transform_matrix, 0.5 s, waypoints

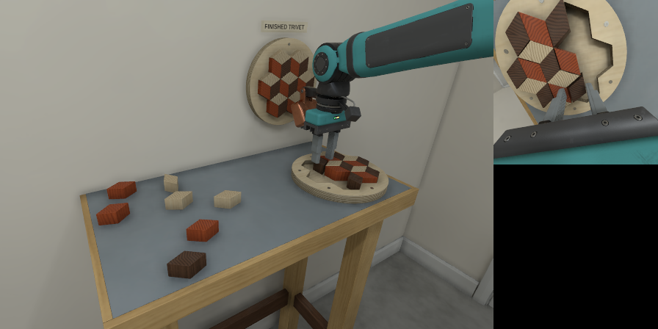R 523 69 48, 0 0 -100, -24 97 0, 38. Camera -51 461 342, 85 -28 -44, -30 -95 2
matrix: -0.970 -0.242 -0.001 0.523 -0.242 0.970 -0.003 0.069 0.002 -0.003 -1.000 0.048; gripper: 0.038

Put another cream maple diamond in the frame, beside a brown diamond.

matrix: -0.925 -0.380 -0.001 0.516 -0.380 0.925 -0.004 0.119 0.003 -0.003 -1.000 0.069; gripper: 0.045
